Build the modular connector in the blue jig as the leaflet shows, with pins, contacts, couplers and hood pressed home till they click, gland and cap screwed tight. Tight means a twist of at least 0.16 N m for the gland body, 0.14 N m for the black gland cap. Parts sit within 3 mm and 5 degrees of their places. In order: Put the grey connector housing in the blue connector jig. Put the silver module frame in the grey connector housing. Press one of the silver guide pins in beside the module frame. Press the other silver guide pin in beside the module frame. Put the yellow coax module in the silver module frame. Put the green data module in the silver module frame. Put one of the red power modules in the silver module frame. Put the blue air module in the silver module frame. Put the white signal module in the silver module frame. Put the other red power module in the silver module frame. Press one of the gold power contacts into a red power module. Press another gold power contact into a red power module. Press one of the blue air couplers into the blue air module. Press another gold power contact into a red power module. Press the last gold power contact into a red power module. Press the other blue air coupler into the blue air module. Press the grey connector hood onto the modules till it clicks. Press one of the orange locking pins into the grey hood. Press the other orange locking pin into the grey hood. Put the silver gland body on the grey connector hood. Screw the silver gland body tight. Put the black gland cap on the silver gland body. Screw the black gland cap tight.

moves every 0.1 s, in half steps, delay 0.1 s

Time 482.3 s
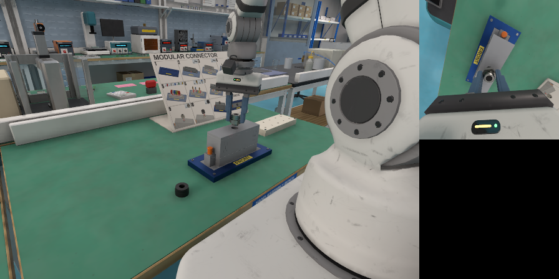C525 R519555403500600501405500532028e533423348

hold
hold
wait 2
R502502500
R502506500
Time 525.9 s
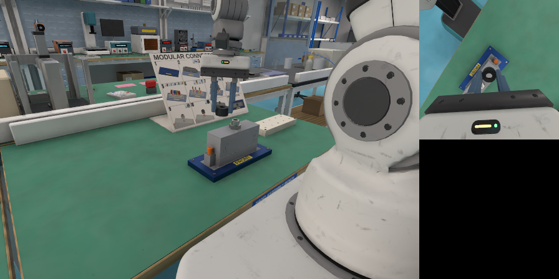C525 R513544395498599486401499512030e533419340

R551526565502508498500
R531530542
R515530521
R503518505
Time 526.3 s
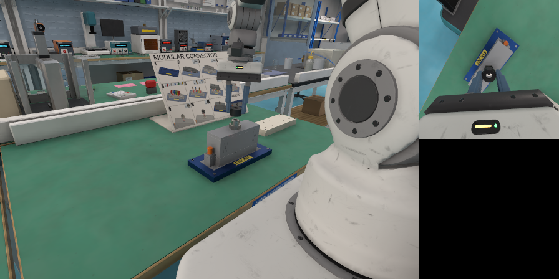C525 R519549402498599487401500515030e534423349

R500508502
hold
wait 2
R500502498
R502506498
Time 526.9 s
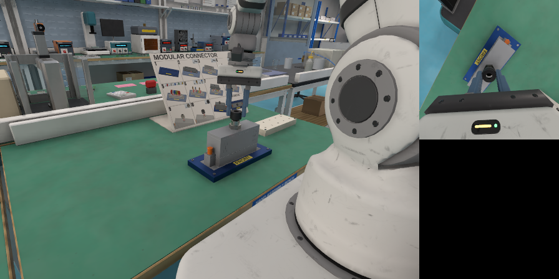C525 R519551403498599487401500515030e534423350

R502510498
R500510500
R500510500
R500510500
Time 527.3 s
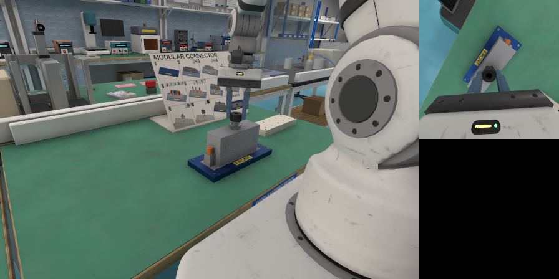C525 R519552402498599487401500515030e534424351

R500510500
R500508500
R500500500
hold
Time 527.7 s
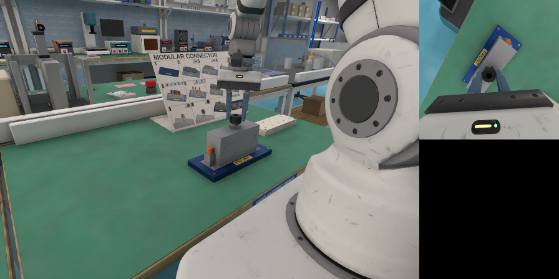C525 R519553402498599487401500515030e534425352

hold
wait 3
R500500500500500500511
hold
hold
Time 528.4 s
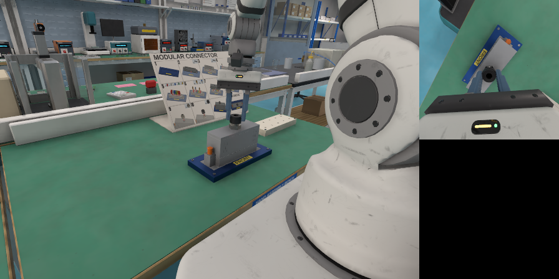C525 R519553402498599487401500515034e534425351

hold
hold
hold
R502498500502500502500
R502498500504498501500
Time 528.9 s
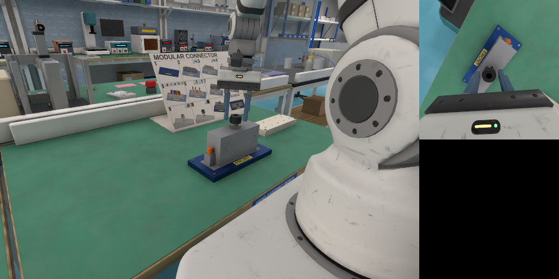C525 R519554403498599487401500515041e534424351

R500500500508494500500
R498502500514488499500
R500500500518486498500
R502500498516490499500
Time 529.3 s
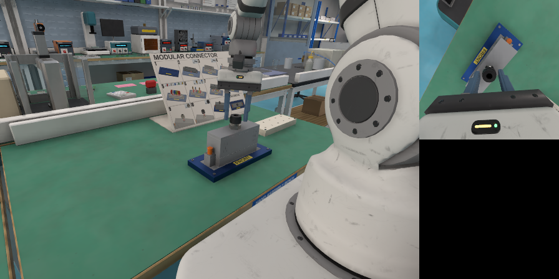C525 R519554403499600495400499509041e534423348

R500500500510494500500
R498500502504496499500
hold
hold
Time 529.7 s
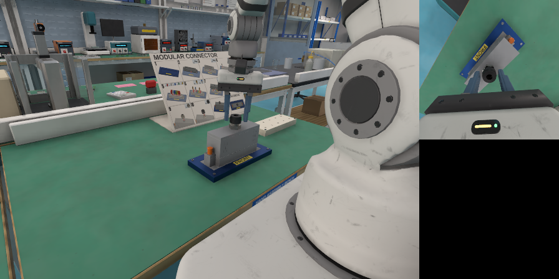C525 R519554403500600501400500504041e534422347

R502500498500500500460
hold
R500500500
hold
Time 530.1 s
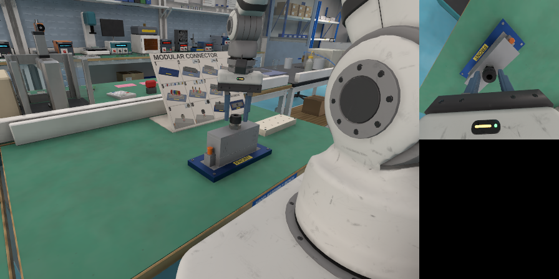C525 R519554402500600501400500504032e534422347

hold
hold
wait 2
R500500500500546500500
R500502500500592500500
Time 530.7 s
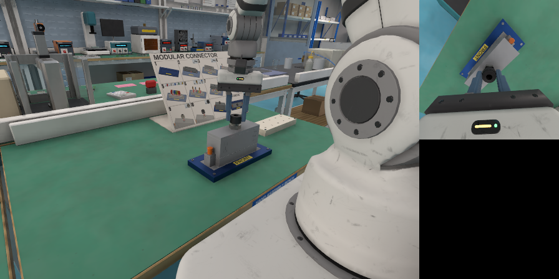C525 R519554402500600501400500507030e534422347

R500502500500614500500
R502502500500614500500
R502502500500614502500
R502502500500616502500
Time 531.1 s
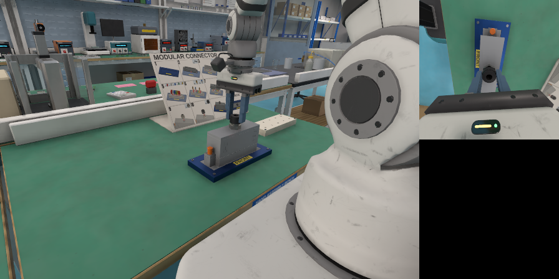C525 R519554403500600501435499576030e534422347

R502502500498616500500
R502502500498616500500
R502502500500614500500
R502502500500614500500
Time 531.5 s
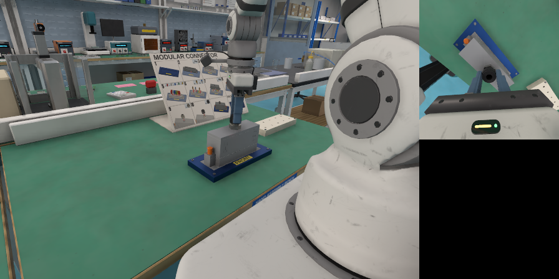C525 R519554403500600501512499599030e534422347

R502502500500616500500
R502502500500616500500
R502502498500614500500
R502502498500614500500
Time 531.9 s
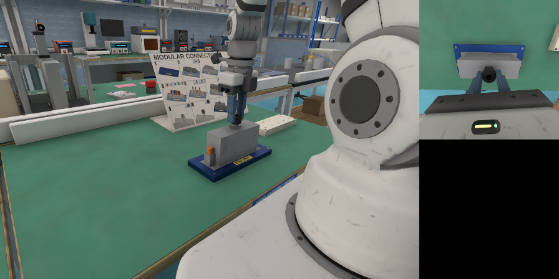C525 R519554403500600501581500559030e534422347

R502502498500616500500
R502502498500616502500
R502502498500614502500
R502502498500614500500
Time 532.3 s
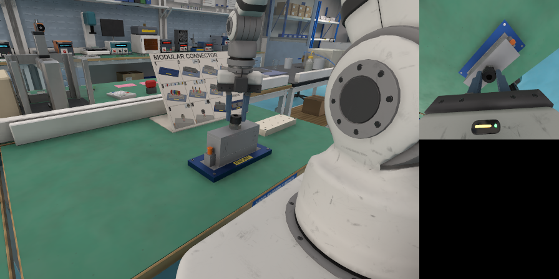C525 R519554403500600501598501480030e534422347

R500502498498616500500
R500502498498616502500
R500502498500614502500
R500502498500614500500
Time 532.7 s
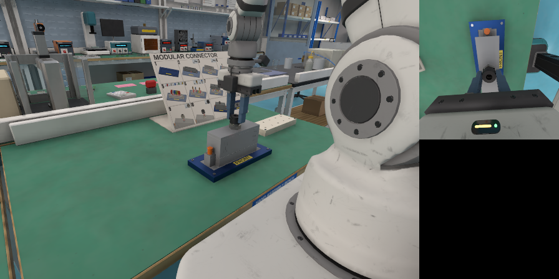C525 R519554403500600501552501415030e534422347

R500502498500616500500
R500502498500616502500
R500502498500614502500
R500502500500614500500
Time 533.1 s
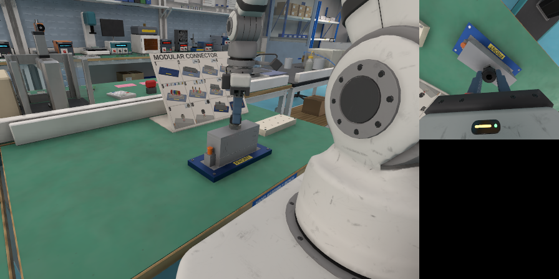C525 R519554403500600501473501404030e534422347

R500502500500616500500
R500502500500608500500
R500502500500570500500
hold
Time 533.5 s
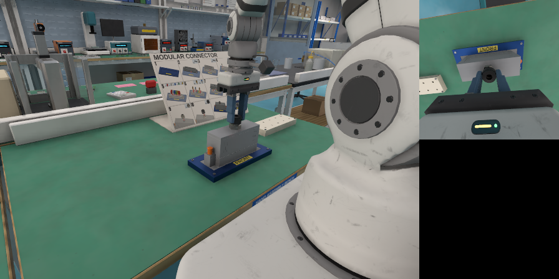C525 R519554402500600501412500453030e534422347

hold
hold
R500502500500500500510
R500502500500500500508
hold
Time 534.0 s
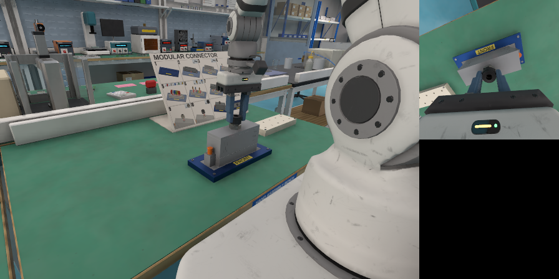C525 R519554402500600501411500455030e534422347

hold
hold
R500498500
R500498500500476500500
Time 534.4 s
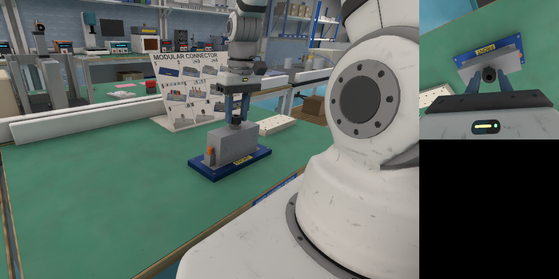C525 R519554403500600501411500454038e533422347

R500500500500432500500
R500500500500398500500
R500500500500388500500
R500500500500386500500
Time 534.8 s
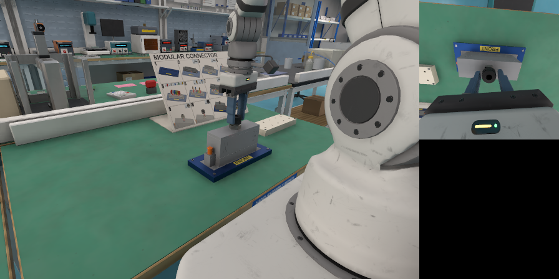C525 R519554403500600501453500412038e533422347

R500500500500386500500
R500500500500386500500
R500498500500386500500
R500498500500386500500
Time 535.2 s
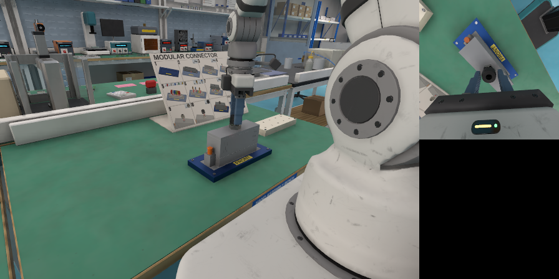C525 R519554403500600501533501405038e533422347

R500500500500386500500
R500500500500388500500
R500500500500388500500
R502500500500386500500
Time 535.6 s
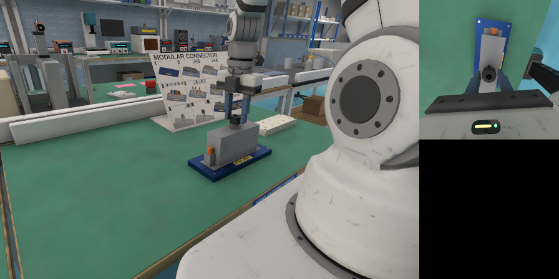C525 R519554403500600501591501458038e534422347

R502500500500386500500
R500500500500386500500
R500500500500386500500
R500500500500386500500
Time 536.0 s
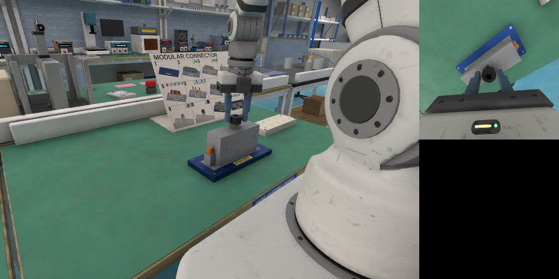C525 R519554403499600500593500538038e534422347

R500500500502386500500
R500500500502386500500
R500498500500386500500
R500500500500386500500
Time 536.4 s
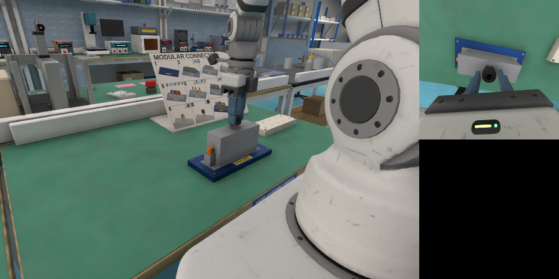C525 R519554403499600501536500593038e534422347

R500500500500386500500
R500500498502386500500
R500498500502386500500
R500500500502412500500
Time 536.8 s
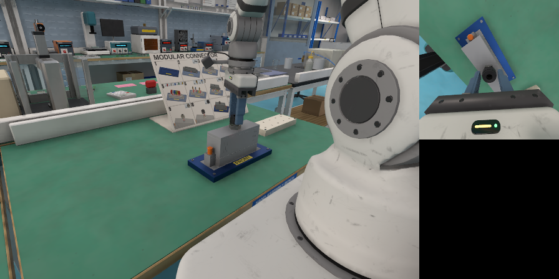C525 R519554402499600501456499590038e534422347

R500500500500454500500
hold
hold
R500500500500502500461
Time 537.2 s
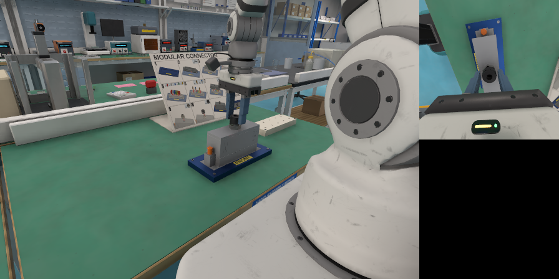C525 R519554402499600501439499579038e534422347

hold
hold
hold
hold
hold
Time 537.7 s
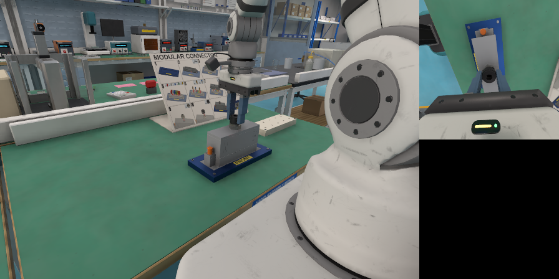C525 R519554403499600501439499579030e534422347

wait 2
R502500500500546500500
R502500500500590500500
R502500500500612500500
R502500500500614500500
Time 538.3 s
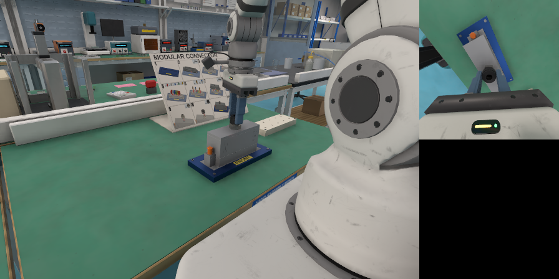C525 R519554403499600501485499599030e534422347

R502500500500614500500
R502500500498614500500
R502500500498614500500
R502500498500614500500
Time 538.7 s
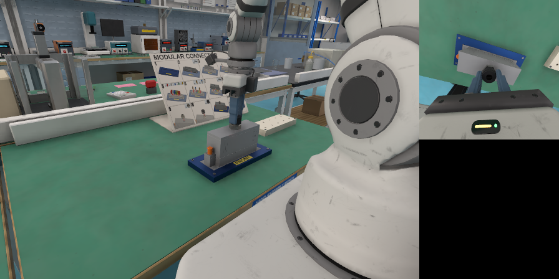C525 R519554403500600501570500572030e534422347

R502500498500614500500
R502500498498614500500
R502500498498616500500
R502500498498616500500
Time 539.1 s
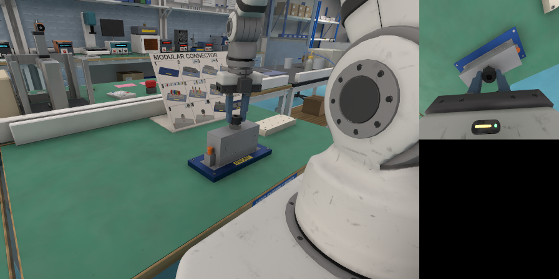C525 R519554403500600501600500508030e533422347

R502500498500614502500
R500500498500614502500
R500500498498614502500
R500500498498614502500
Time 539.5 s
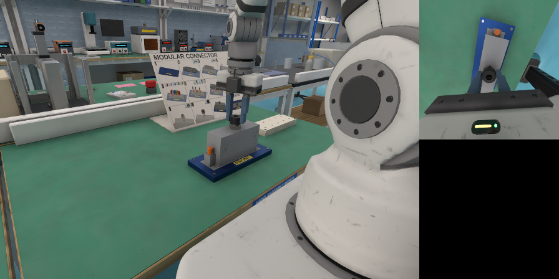C525 R519554403500600501574500433030e533422347

R500500498500614502500
R500500498500614502500
R500500500500614500500
R500500500500614500500
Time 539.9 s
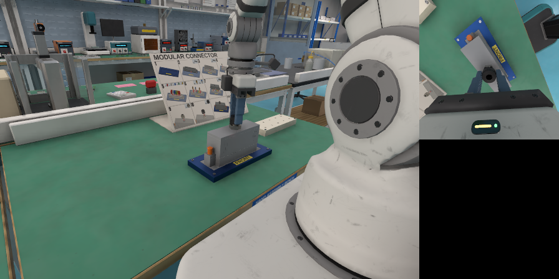C525 R519554403500600500502500400030e533422347

R500500500500614502500
R500500500500614502500
R500500500500614500500
R500500500500606500500
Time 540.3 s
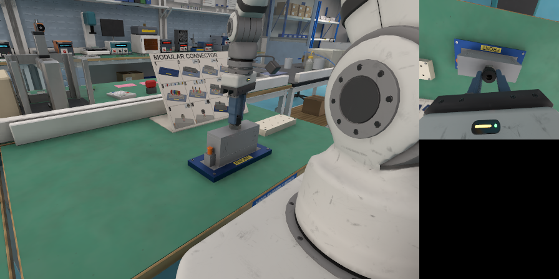C525 R519554403499600500428500430030e534422347

R500500500500568500500
R500500500500528500500
hold
hold
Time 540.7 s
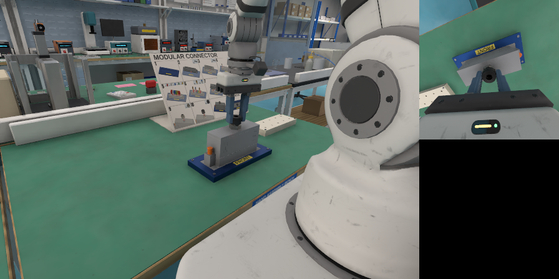C525 R519555403499600501411500455030e534422347

R500500500500500500510
R500500500500500500508
hold
hold
R500498500500492500500
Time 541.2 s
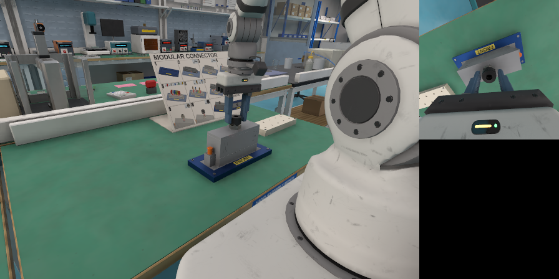C525 R519555403500600501411500455038e533422347

R500498500500454500500
R500500500500414500500
R500500500500392500500
R500500500502386500500
